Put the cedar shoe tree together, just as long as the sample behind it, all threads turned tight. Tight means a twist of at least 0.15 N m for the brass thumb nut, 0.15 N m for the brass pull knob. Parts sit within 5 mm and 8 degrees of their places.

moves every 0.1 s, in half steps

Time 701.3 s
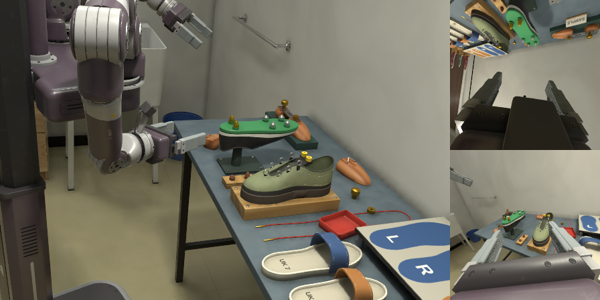C526 R491618514565507576576493436094e456548450 L495587621582555486524490597094e421494615

R499498503 L499500503
B503498497
B510494489
B519489478
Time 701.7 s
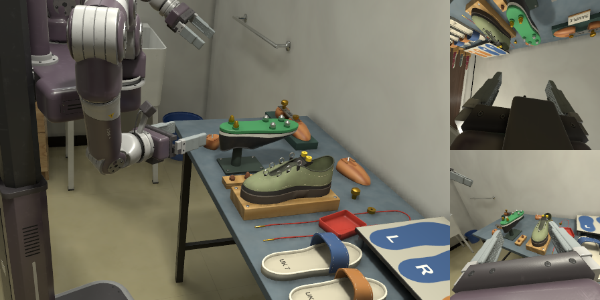C526 R493617513566506574575492434094e457548449 L499587619582555484526490596094e425494615

B527483467
B535477458
R506502499 B543472450
L505500498 B548470444
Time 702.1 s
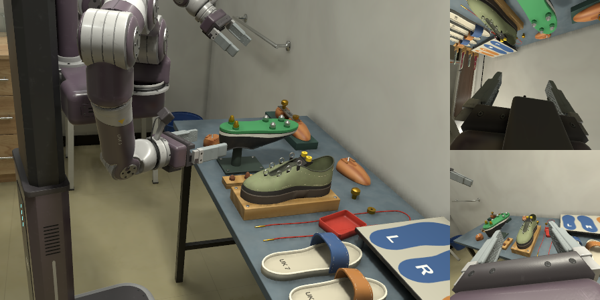C526 R508618502576507565565493424094e462548445 L529587607579555472539490592094e451494614

B551467439
B553465436
B553464436
B553464436
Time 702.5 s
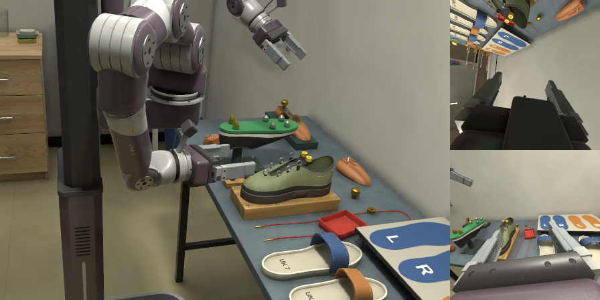C526 R524618484587507548549493413094e468548437 L566587582572555457556490582094e490494605

B551466439
B546469444
B540474452
B535478459
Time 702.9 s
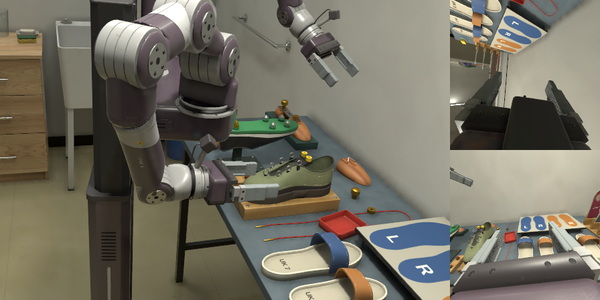C526 R536618465594507533534493406094e472548428 L593587556564555446569490572094e522494590

B527483469
B518489479
B508495490
hold
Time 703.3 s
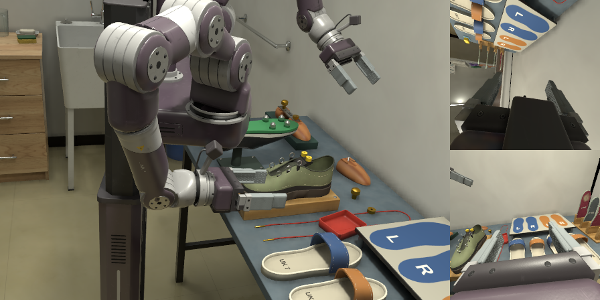C526 R539618459596507528529493405094e473548425 L601587546561555443573490568094e535494583

hold
hold
hold
hold
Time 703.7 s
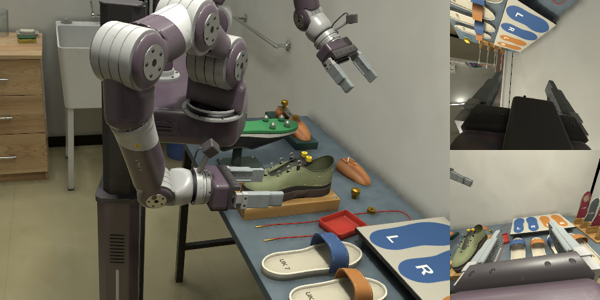C526 R538618460596507528529493405094e473548425 L599587547561555443573490568094e535494583

hold
hold
hold
L491500509508508499500
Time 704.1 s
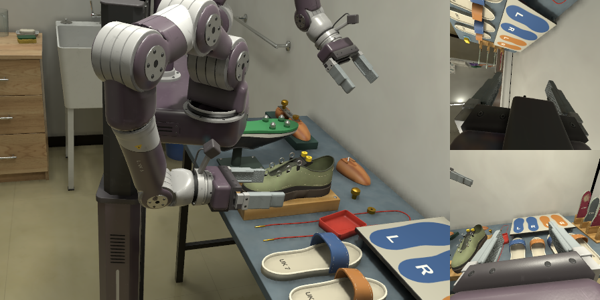C526 R538618460596507528529493405094e473548425 L599587547561556443573489567094e535494583

L482502514516516497500
L473502523528528494500
L464502532540540491500
L464504542545546488500
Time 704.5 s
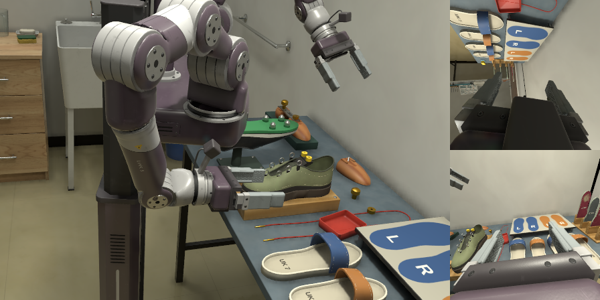C526 R538618460596507528529493405094e473548425 L593588552550566445586470543094e530491585

L469506549548550490500
L478506554548550490500
L487506559548552490500
L494506560547554488500
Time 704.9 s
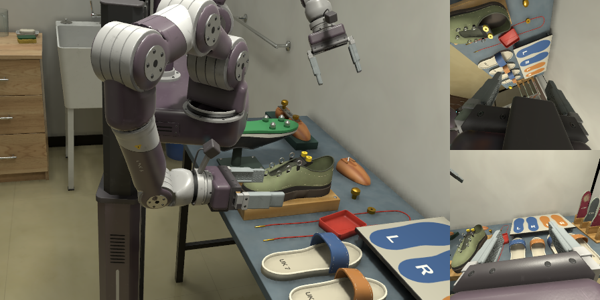C526 R538618460596507528529493405094e473548425 L589589564538581455589455494094e525489587

L500506559545554488500
L504506557545556488500
L508506558544556487500
L511508559546558486500
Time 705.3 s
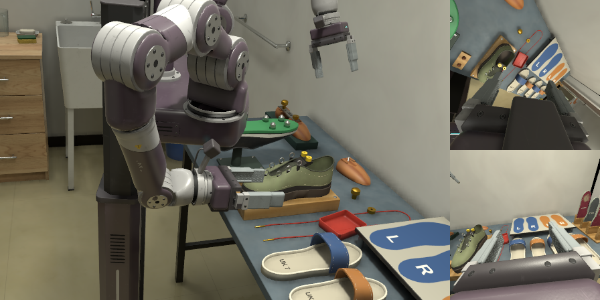C526 R538618460596507528529493405094e473548425 L590590576531591470571458443094e525489588

L513508558544560487500
L516510556544562487500
L518512555544560487500
L520514555544562487500
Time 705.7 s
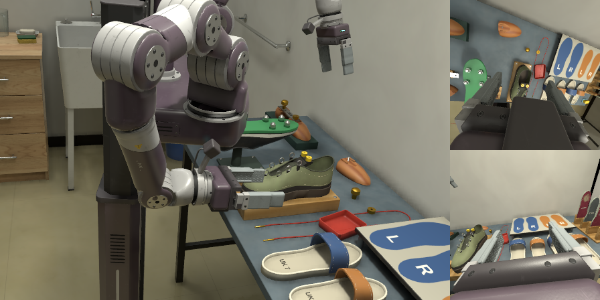C526 R538618460596507528529493405094e473548425 L593592588531594488532478408094e527490588

L521514552544562487500
L523516551544562485500
L525520550544560485500
L526524548544560485500
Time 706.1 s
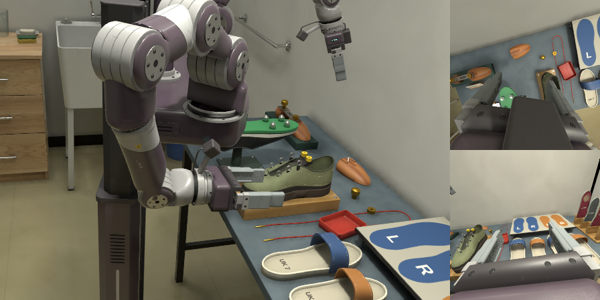C526 R538618460596507528529493405094e473548425 L599596599539592504485511402094e531491590

L526522543542558486500
L520520535534548489500
L514516527525536491500
L512514523523528492500
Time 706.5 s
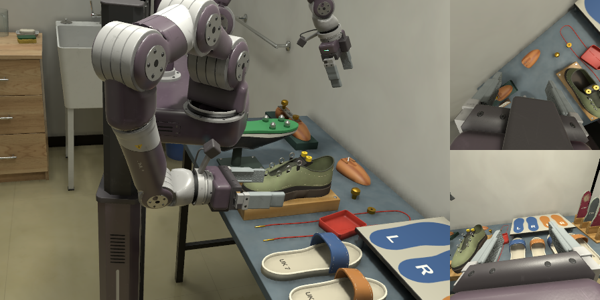C526 R538618460596507528529493405094e473548425 L603601605549587510455534417094e536494592

L512514523525528491500
L516520526531538491500
L522528530537548490500
L525534526537550490500
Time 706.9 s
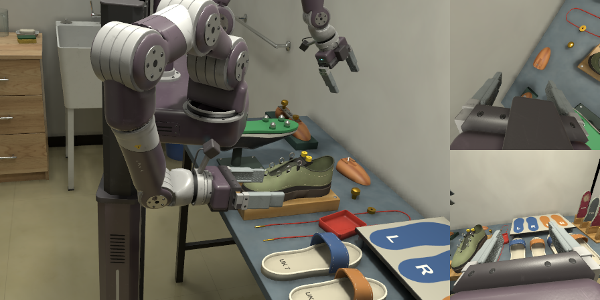C526 R538618460596507528529493405094e473548425 L607605610557581514439553441094e540499594

L523534522536548488500
L520534520536548488500
L519538518539552489500
L523542516543558487500
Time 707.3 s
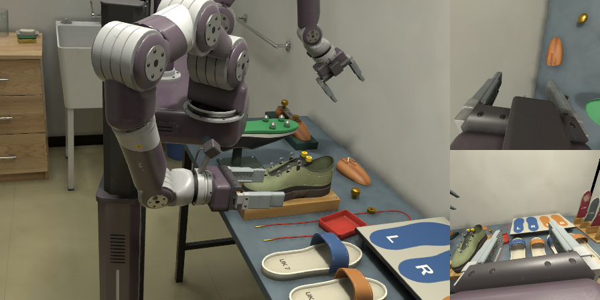C526 R538618460596507528529493405094e473548425 L612614615570570512430571492094e548508600

L523546516544560487500
L522550514547560488500
L519552513547560488500
L518550512545560488500
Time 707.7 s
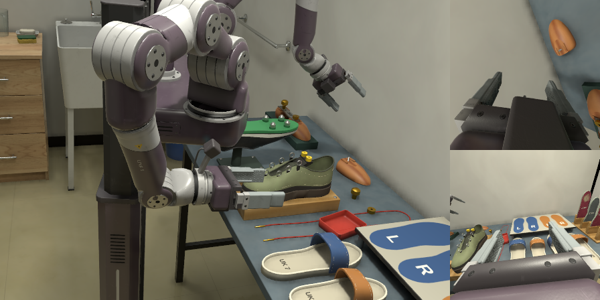C526 R538618460596507528529493405094e473548425 L618625618579561501446569548094e556522610

L517552508543562489500
L514552507542562492500
L511552506541562493500
L511554504538562492500
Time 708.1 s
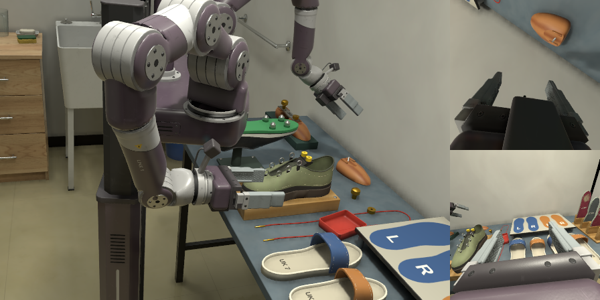C526 R538618460596507528529493405094e473548425 L621636619579559483482548586094e559535619

L509554505536562493500
L507552506534560493500
L506548504531560495500
L503548503530560498500
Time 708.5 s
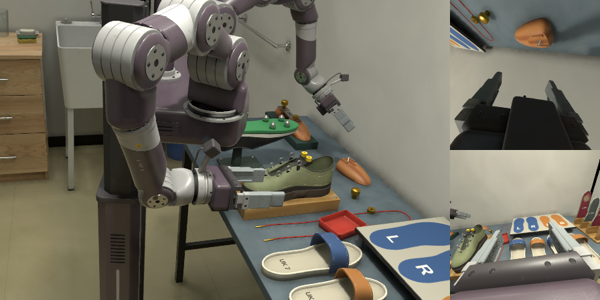C526 R538618460596507528529493405094e473548425 L623648620569562463528524593094e561548627

L502548504527560497500
L502546504524560496500
L501544502523558496500
L499544503520558500500
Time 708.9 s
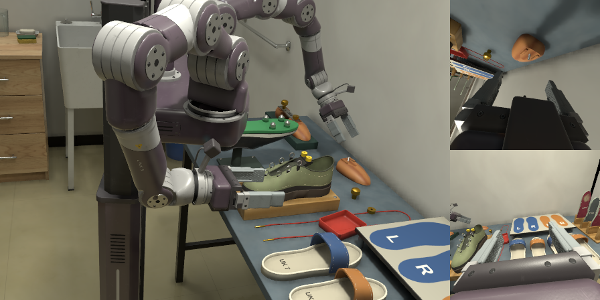C526 R538618460596507528529493405094e473548425 L624658621550569448567507574094e563560630

L499542503518556501500
Re499500498 L497536503515550500500e461620463
L497526503511536500500
L492514501511528500500
